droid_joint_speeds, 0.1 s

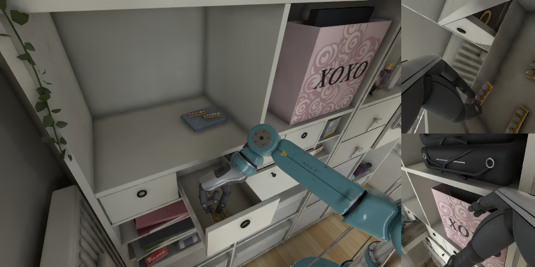R joints 56 47 -24 137 -91 76 -108, 315 -77 1540, -25 69 -68, 93 37 3, 96, tips 15 -12 123, 21 106 124, 4 106 125. L joints -6 25 21 96 -17 -85 50, 284 594 1124, -24 17 -96, -31 -95 -9, 5, tips 15 -31 124, 16 -59 125, 6 -44 66. Torso joints 659. Camera 36 742 1580, 73 -34 -60, -43 -90 0

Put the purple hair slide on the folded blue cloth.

[-0.01, 0.00, 0.00, -0.01, 0.00, 0.00, -0.01, 0.00, 0.000, 0.000, 0.000, 0.000, 0.000, 0.000, 0.000, 0.000, 0.000, 0.05, 0.39, -0.16, 0.51, 0.47, -0.16, -0.88, 1.00, 0.000, 0.000, 0.000, 0.000, 0.000, 0.000, 0.000, 0.000, 0.000, 0.000]
